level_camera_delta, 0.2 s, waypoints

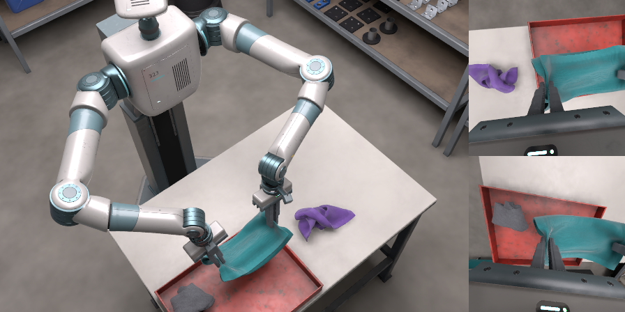R -136 1504 637, 21 98 -4, 78 -14 61, 9. L 41 1504 773, -1 98 -21, -78 -13 -61, 10. Base. Camera 1690, -5 82 57, 100 6 0

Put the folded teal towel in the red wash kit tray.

R502507429496501497496 L502506429495499497496 B500500500
